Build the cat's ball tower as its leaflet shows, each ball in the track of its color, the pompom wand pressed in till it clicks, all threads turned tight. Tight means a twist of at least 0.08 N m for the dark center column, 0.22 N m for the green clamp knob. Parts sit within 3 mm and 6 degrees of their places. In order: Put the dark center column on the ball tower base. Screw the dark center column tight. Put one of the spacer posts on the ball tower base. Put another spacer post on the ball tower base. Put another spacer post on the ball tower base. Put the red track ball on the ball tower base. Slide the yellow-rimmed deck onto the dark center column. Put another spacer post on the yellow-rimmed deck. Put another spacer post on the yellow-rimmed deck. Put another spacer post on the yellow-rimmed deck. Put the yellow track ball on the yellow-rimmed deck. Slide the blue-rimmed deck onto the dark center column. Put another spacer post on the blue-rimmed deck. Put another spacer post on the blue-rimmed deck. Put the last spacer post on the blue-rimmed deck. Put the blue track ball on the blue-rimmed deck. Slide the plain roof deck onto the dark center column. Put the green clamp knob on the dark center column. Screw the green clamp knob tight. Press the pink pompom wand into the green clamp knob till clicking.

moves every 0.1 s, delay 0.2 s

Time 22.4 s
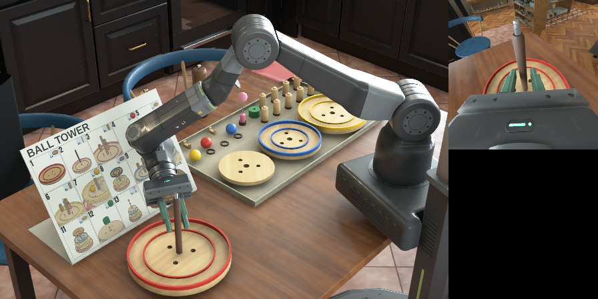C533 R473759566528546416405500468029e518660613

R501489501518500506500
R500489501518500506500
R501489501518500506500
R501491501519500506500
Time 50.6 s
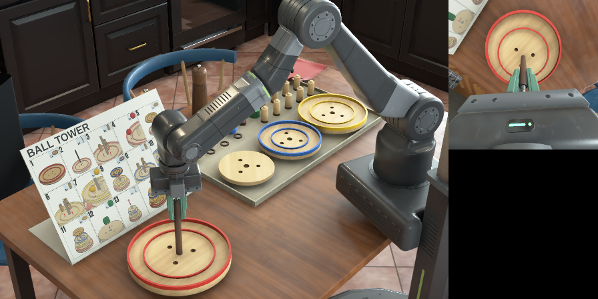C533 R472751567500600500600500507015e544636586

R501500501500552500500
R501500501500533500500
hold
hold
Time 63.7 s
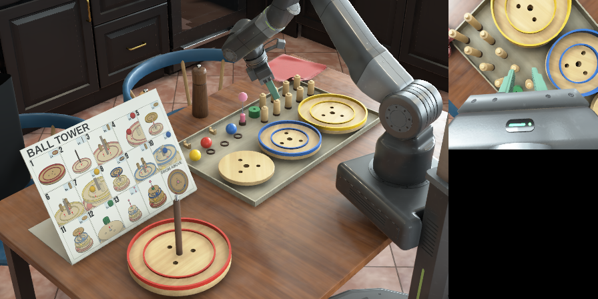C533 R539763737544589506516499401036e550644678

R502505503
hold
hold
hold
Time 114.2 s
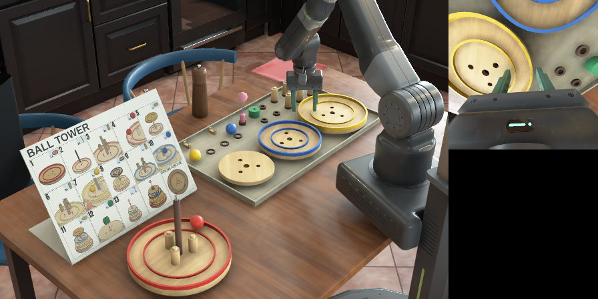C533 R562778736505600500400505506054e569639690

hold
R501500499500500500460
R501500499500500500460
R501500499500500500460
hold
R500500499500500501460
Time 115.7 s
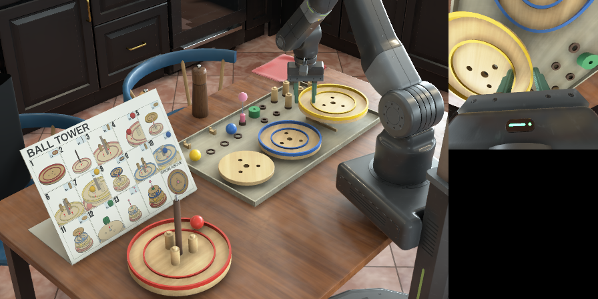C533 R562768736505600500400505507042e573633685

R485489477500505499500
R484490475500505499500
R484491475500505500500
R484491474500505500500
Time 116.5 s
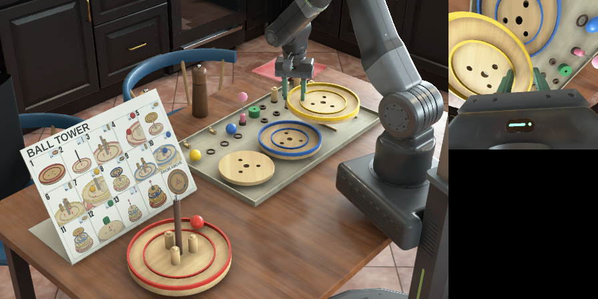C533 R551758719505600499403505523042e570624670

R484492474499505499500
R484491475499506500500
R485491475500505500500
R485491475500505499500
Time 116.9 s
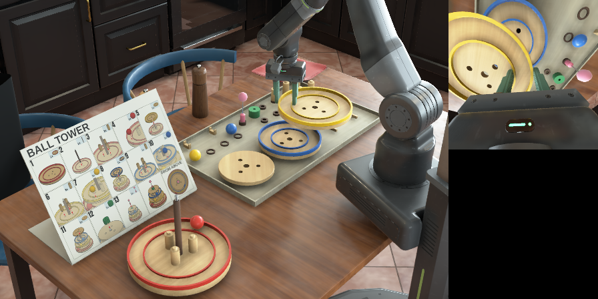C533 R543755708505600498405505530042e568621662

R485491475500505499500
R485491475499505499500
R485491475499505499500
R484491475500505500500
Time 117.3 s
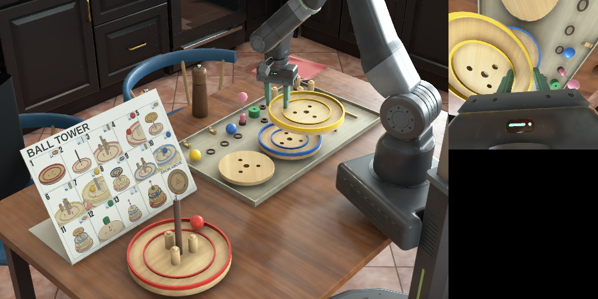C533 R536752697504600498408505538042e567618655

R485492474500505500500
R485491474499505499500
R484491475499505499500
R484491475499505500500
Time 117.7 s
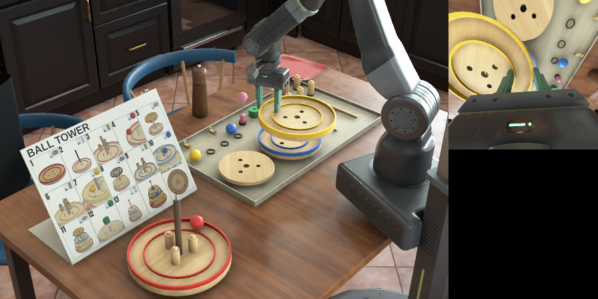C533 R529749686504600498411504546042e567616647

R485492475499505500500
R485491475499505499500
R485491475500505499500
R485491475500505500500
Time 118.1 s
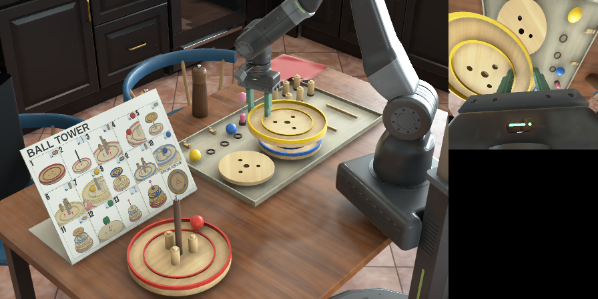C533 R522745675504600497415505553042e567615641

R485491475499505500500
R484491475499505499500
R484492475499505499500
R485492475499505499500
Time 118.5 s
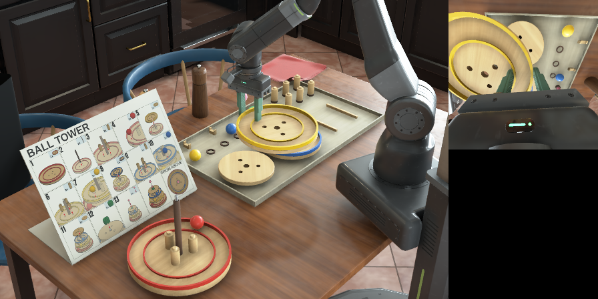C533 R515742665503600497420504560042e567614635

R485491476499505500500
R485491475499505500500
R485491475499505500500
R484491475499505500500
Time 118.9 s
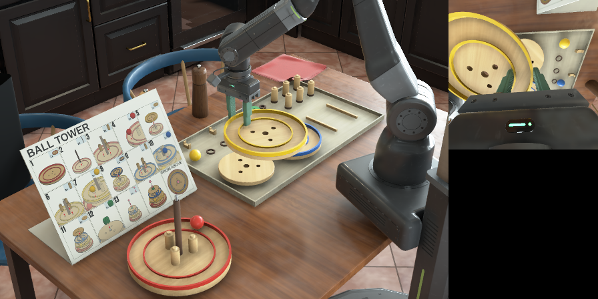C533 R508739654504600497425505566042e566614630

R485492475499505499500
R485492475500505499500
R485491476500505500500
R485491476499505500500
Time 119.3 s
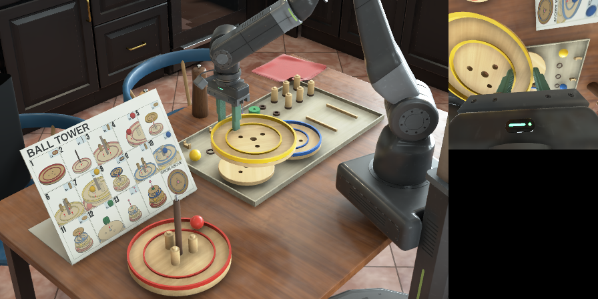C533 R501736643503600496430505572042e565614625

R485491475499505499500
R484491475499505499500
R484491475499505500500
R485492476499506500500
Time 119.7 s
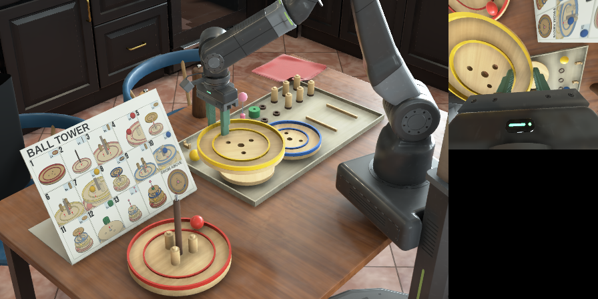C533 R494733632503600497436505577042e563615620

R485491476499506500500
R484491475499505500500
R484491475499505500500
R485491475499505500500
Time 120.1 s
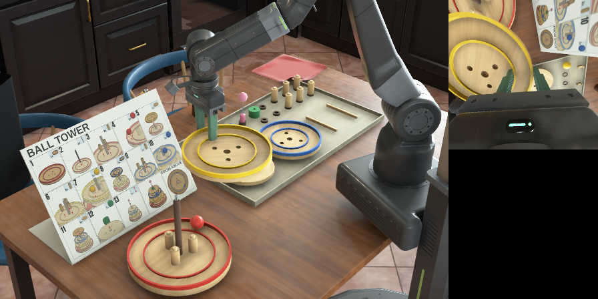C533 R487730621503600497443504582042e561616616

R485491476499505499500
R484491476499505500500
R484492475499505500500
R485492475499505500500
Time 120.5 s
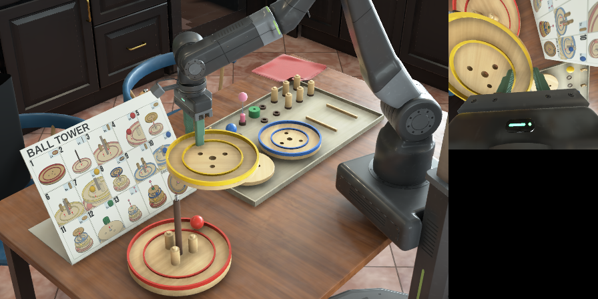C533 R480726611502600496450504587042e558618611

R485491476499505500500
R485491476499505500500
R484492476499505500500
R484492476498506500500
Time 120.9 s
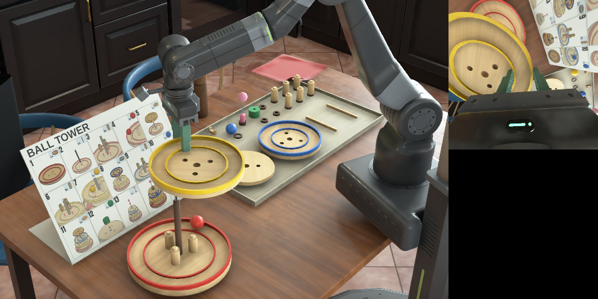C533 R473723600502600496457504590042e554621607

R487501480498506500500
R493514488499506500500
R498522495499505499500
R500519498
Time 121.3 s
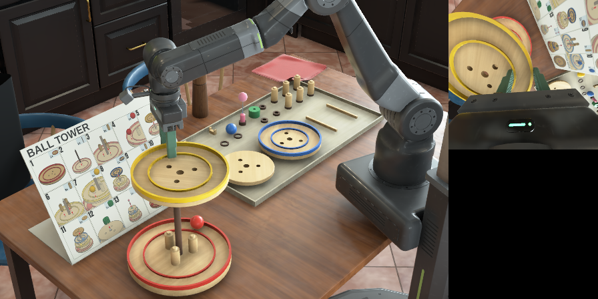C533 R467722590501600496465505594042e550625602

R501512500499500500500
hold
hold
hold
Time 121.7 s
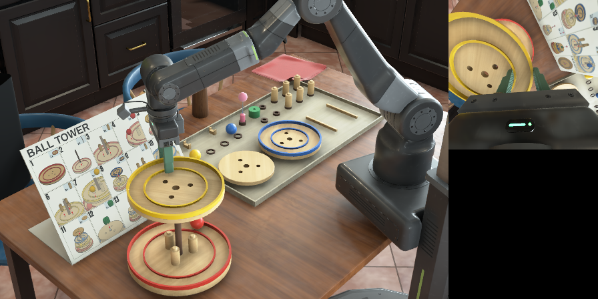C533 R466730588502600496469504595042e547628600

hold
hold
R501499501498500500500
hold
R502498502
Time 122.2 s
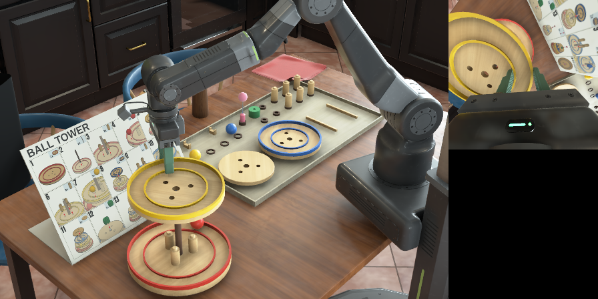C533 R466730588501600496469505595042e547628600

hold
hold
hold
R500506499498501499500
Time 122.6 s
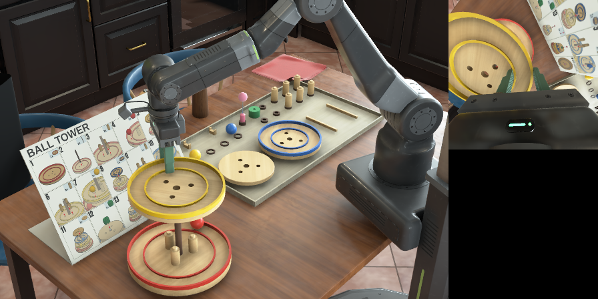C533 R466730589501600495469505595042e547628601

R500514499
R500519500498500499500
R501521500
R501524501
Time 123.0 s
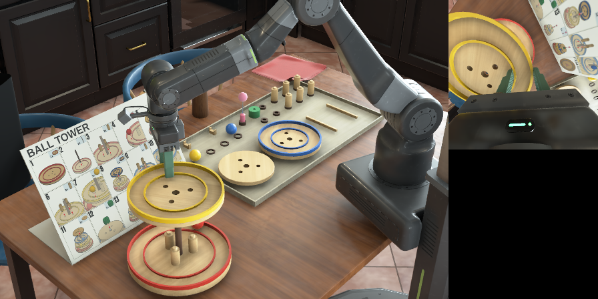C533 R466735588502600494470506595042e545629601

R501528501
R501530500
R501530500
R501530500
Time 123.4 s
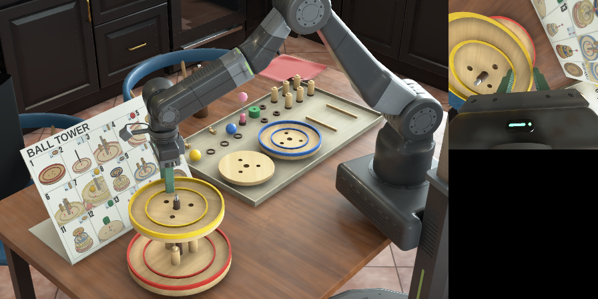C533 R465746588502600494470507595042e541634599

R501529500
R501525500
R501520500
R501514501
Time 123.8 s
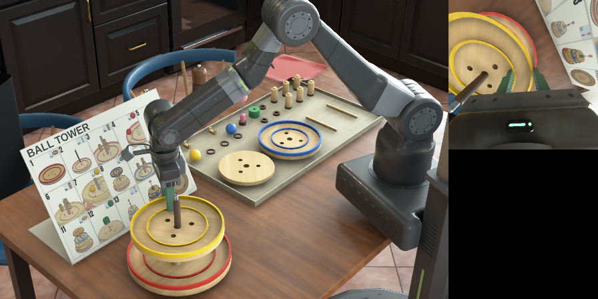C533 R465760588502600494470507595042e535640598

R501509500
R501504500
hold
hold
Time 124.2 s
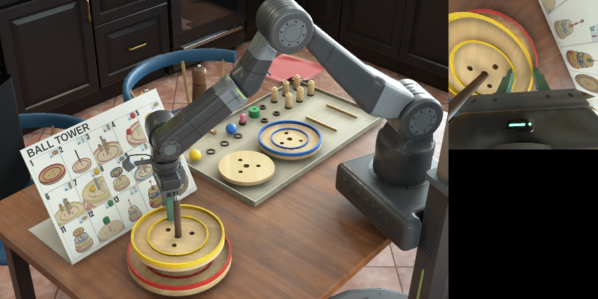C533 R465766588502600493470507595042e532644597

R501500500501500500510
R501500500501500500509
hold
hold
hold
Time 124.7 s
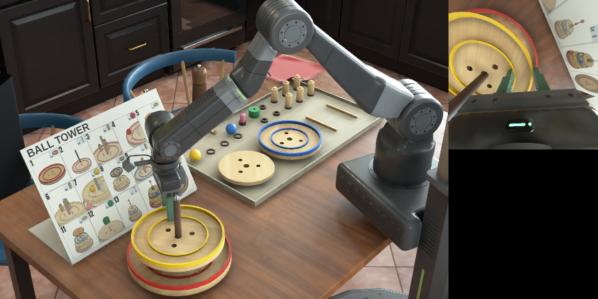C533 R465766588502600494470506595042e532644597

hold
R501495501500500500494
R501485501
R504478507499498501500
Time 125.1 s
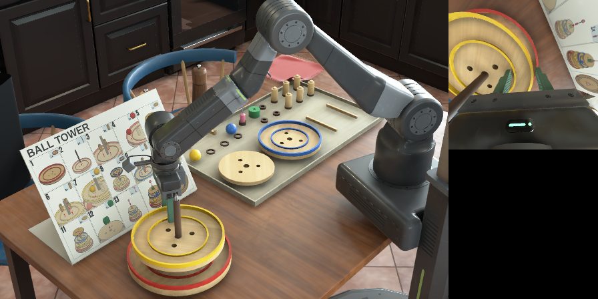C533 R465766588502600494470507595051e532644597

R510478518498495502500
R517485531497492503500
R522494541497491503500
R525500547498491503500
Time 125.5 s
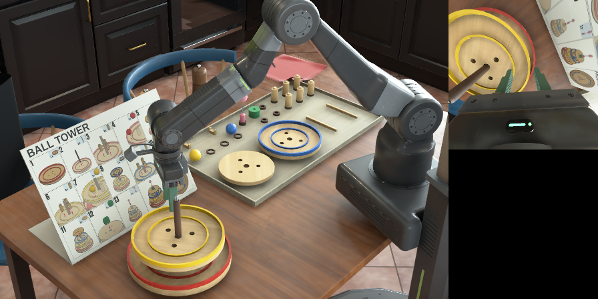C533 R467759592501600493466507594045e536638600

R526501548498491503500
R526501548497491503500
R526502548497491503500
R526502547498491503500
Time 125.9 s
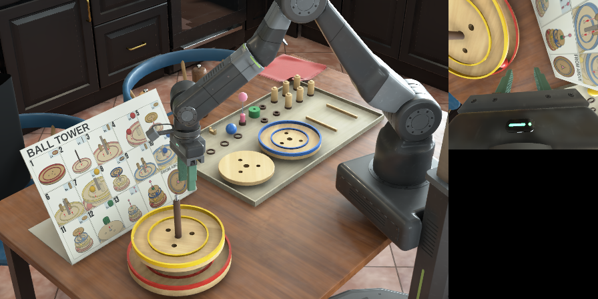C533 R477758611498599488453509588045e541631611

R527502547498491503500
R526501547498491503500
R526501548498491502500
R526501547497491502500
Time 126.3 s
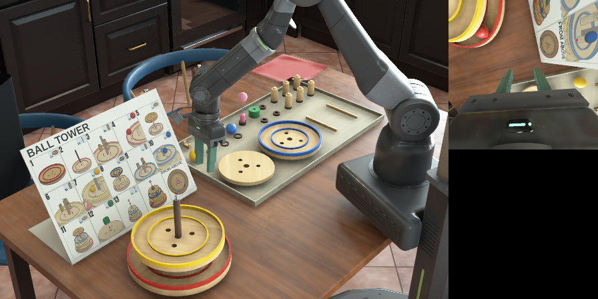C533 R487759631495598483441510580045e545627624

R527502547497491503500
R527501548498491503500
R526501547498490503500
R526501547498490503500
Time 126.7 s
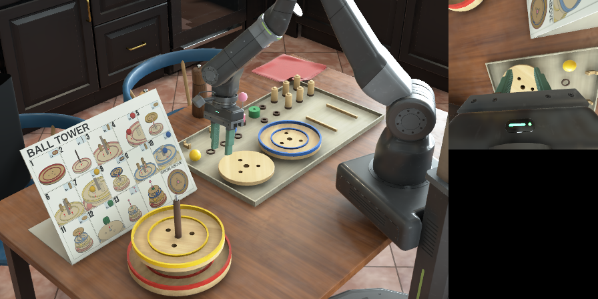C533 R498760652493597478431511571045e548626638

R527502547498491503500
R527502547498491503500
R526502547497491503500
R527501547497491503500
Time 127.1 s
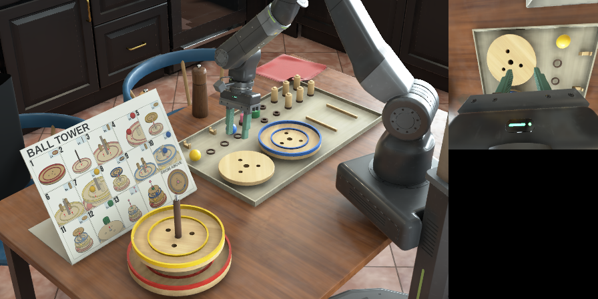C533 R509760673492596474421510560045e552627652

R527501547498491503500
R527501546498491503500
R527501546498491503500
R527501547498491503500
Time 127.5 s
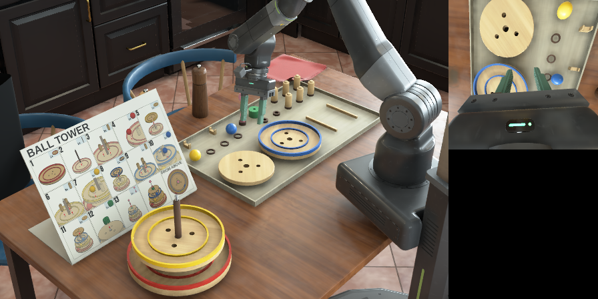C533 R519761693492594468413509549045e557630667

R526501547498491503500
R526502546497491503500
R527502546497491503500
R527501547498491503500
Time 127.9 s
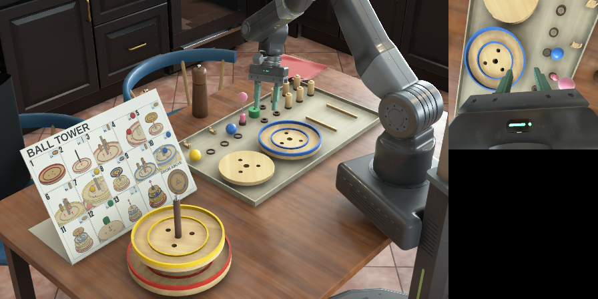C533 R530762714492593463407506536045e562636681

R527501547498491503500
R526502546498491503500
R526502545498491502500
R521504537498493502500
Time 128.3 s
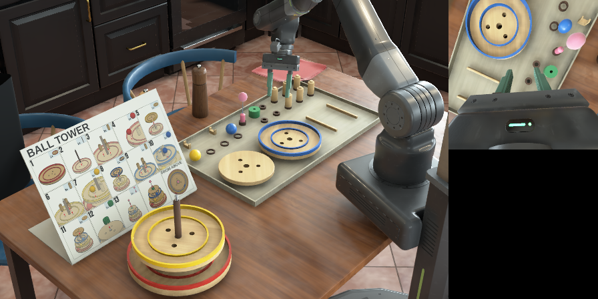C533 R541763735493591458403503523045e568645695

R514509523499496502500
R507510510500498501500
R502505503500499500500
hold
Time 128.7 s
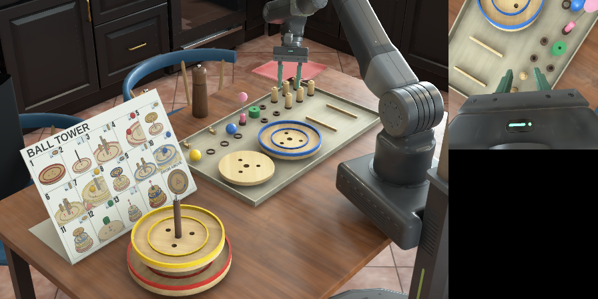C533 R550765751494589455401500512045e572656705

R500499499
hold
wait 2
R499499498
hold
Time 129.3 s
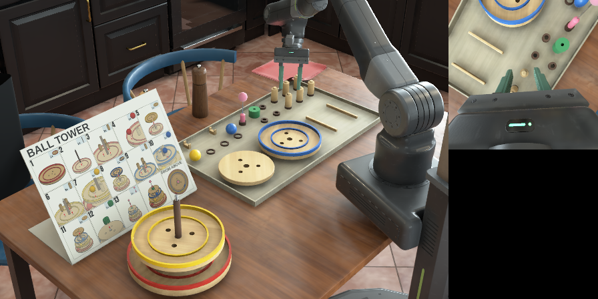C533 R550767752495589455401500512045e572657706

hold
hold
R500508498500500500491
R499517497
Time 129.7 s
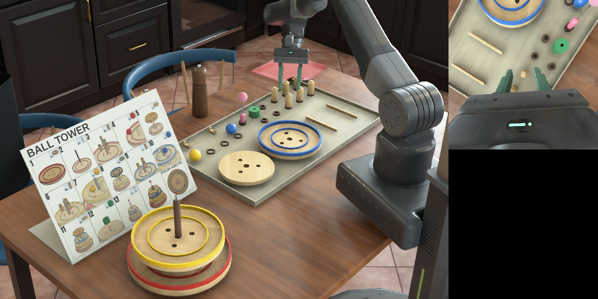C533 R550767751495589455401500512045e572657706

R499522498
R500520499
R501515499
R501510499
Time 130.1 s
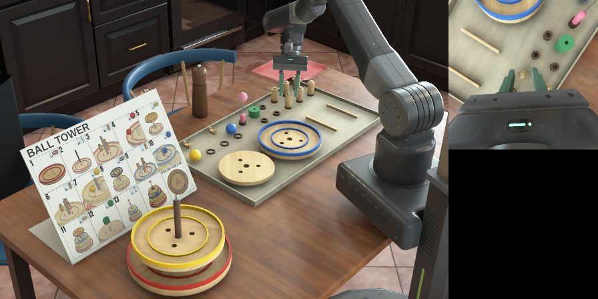C533 R550774751495589454401500512036e570661708

R500505499
hold
hold
R501499499501500500464
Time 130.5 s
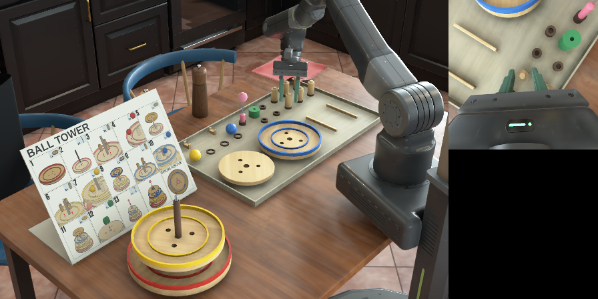C533 R550778751495589454401500512036e570664709

hold
R500499499500500500500
hold
hold
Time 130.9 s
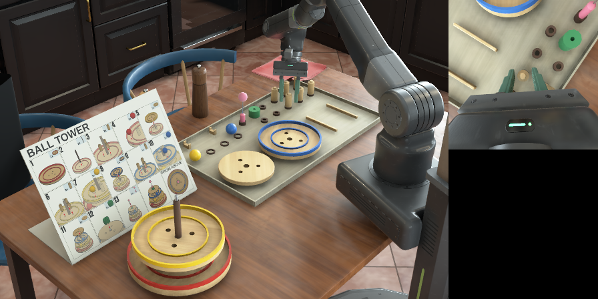C533 R550778751495589455401500512036e570663709

hold
R501497499
R501488499
R499478497
R492476484500498500500
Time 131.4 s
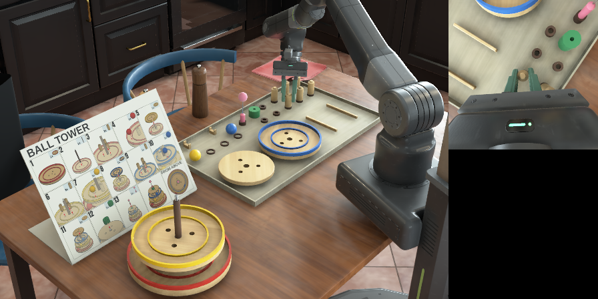C533 R550778751495589455401500512021e570663709

R485480468500496500500
R480486456500496500500
R477490451500497500500
R476493450500496500500
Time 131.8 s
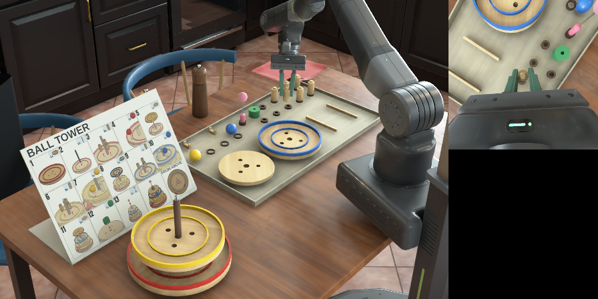C533 R547769744496589455400500509021e569655703

R476493450500496500500
R476493449499497500500
R476493449499497500500
R476493450500496500500
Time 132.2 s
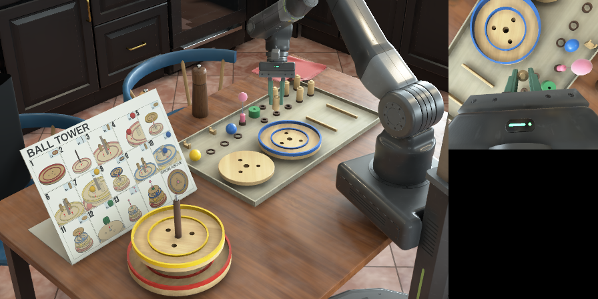C533 R537766723499589455400500503021e562644691

R476493450500496500500
R476493449500497500500
R477493449499497501500
R477492450499496501500
